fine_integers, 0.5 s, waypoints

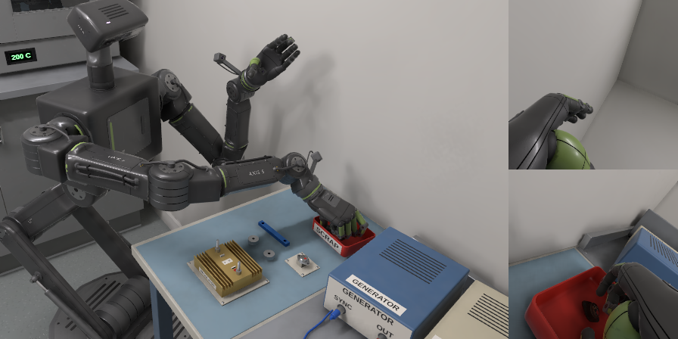R 688 71 10, 24 10 -97, 97 -8 23, 28, tips 16 17 107, 16 77 108, 6 44 74, -10 41 65, -21 40 59. L 418 146 393, 44 -83 33, -49 -53 -69, 96, tips 15 12 123, 21 -106 124, 4 -106 125, -13 -107 122, -28 -104 102. Base. Camera 861 -874 756, -35 78 -52, 90 44 5
68768,7112,990,22194,20663,3783,2817,1618,1690,10676,1645,7661,10786,598,4354,7416,-995,4084,6545,-2122,3985,5882,41812,14557,39253,9909,-13941,23838,9600,1511,1199,12309,2110,-10568,12423,402,-10622,12529,-1251,-10690,12154,-2809,-10440,10220,0,0,0

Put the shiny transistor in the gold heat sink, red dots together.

68790,7196,7957,22194,20662,3784,2840,1631,1698,10669,1642,7663,10780,599,4356,7428,-997,3988,6569,-2130,3884,5974,41802,14562,39256,9912,-13965,23832,9600,1502,1195,12310,2112,-10562,12425,398,-10616,12531,-1257,-10692,12153,-2813,-10436,10223,4,4,-1
